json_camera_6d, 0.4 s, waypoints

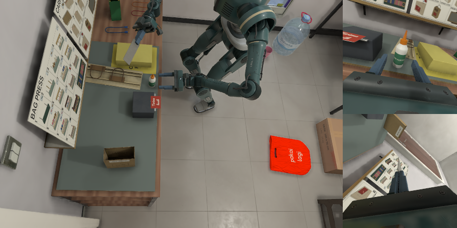R -161 -338 1187, -36 87 -34, 79 9 -61, 0. L -57 -180 1388, -100 2 -1, -2 -92 40, 66. Base. Camera 1259, 12 -39 -91
{"right": {"position": [-0.161, -0.338, 1.187], "rotation": [0.500, 0.486, 0.717, 0.788, 0.089, -0.609], "gripper": 0.000}, "left": {"position": [-0.057, -0.180, 1.388], "rotation": [-0.003, -0.398, -0.917, -0.021, -0.917, 0.398], "gripper": 0.066}, "base": [0.000, 0.000, 0.000]}

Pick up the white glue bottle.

{"right": {"position": [-0.162, -0.338, 1.187], "rotation": [0.500, 0.486, 0.717, 0.788, 0.089, -0.610], "gripper": 0.001}, "left": {"position": [-0.122, -0.179, 1.387], "rotation": [-0.002, -0.398, -0.917, -0.021, -0.917, 0.398], "gripper": 0.054}, "base": [0.000, 0.000, 0.000]}
